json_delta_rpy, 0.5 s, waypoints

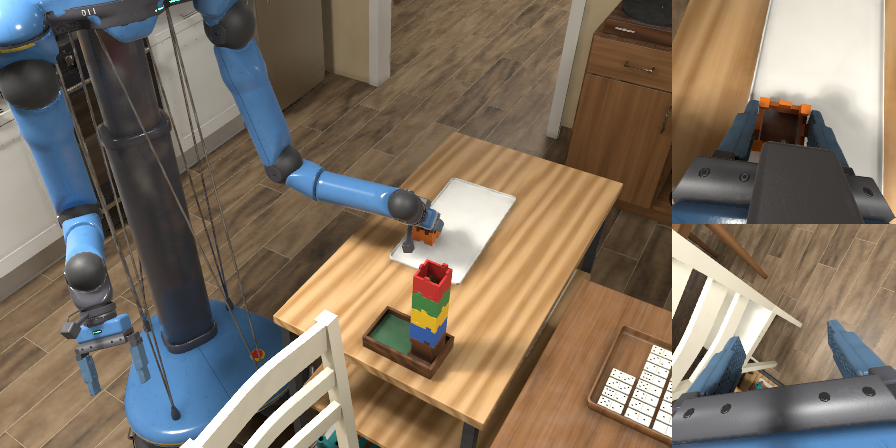R 485 -286 149, 61 -11 -79, -46 -86 -24, 94. L 365 577 50, -29 61 -73, 90 43 0, 57. Base. Camera 1397 -328 1201, -65 39 -65, 54 84 -4

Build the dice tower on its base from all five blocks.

{"right": {"position": {"x": -0.2, "y": 0.1, "z": 0.0}}, "left": {"position": {"x": 10.2, "y": -6.0, "z": 36.3}, "rotation": {"roll": -0.1, "pitch": 0.1, "yaw": -5.1}, "grip": 0.50}, "base": {"forward": 0.0, "left": -0.1, "turn_left": 0.0}}
